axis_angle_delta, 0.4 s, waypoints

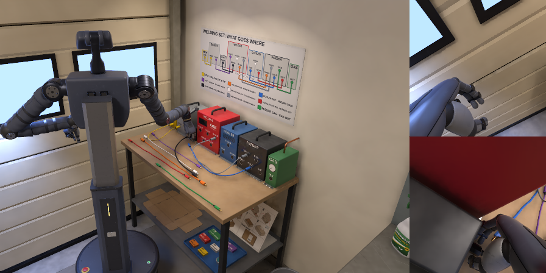R 503 -542 861, 43 10 -90, -79 -44 -42, 27, tips 14 25 125, 24 68 126, 7 67 125, -10 41 61, -22 40 55. L 289 201 986, 16 -11 -98, -86 -50 -9, 23, tips 15 -27 125, 24 -66 126, 7 -66 125, -10 -40 66, -22 -40 59. Base. Camera -1672 -212 1938, 88 -18 -44, -18 -98 3

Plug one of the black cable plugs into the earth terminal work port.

right position: -0.7 0.2 1.1; gripper: 2.7; thumb: 0.1 0.0 0.0; index: 0.0 0.0 0.0; middle: 0.0 0.0 0.1; ring: 0.0 0.0 0.2; little: 0.0 0.0 0.4
left position: 0.0 0.0 0.0; gripper: 2.4; thumb: 0.0 0.0 0.0; index: 0.0 0.0 0.0; ring: 0.0 0.0 0.0; little: 0.0 0.0 0.0
base: 0.0 0.0 0.0
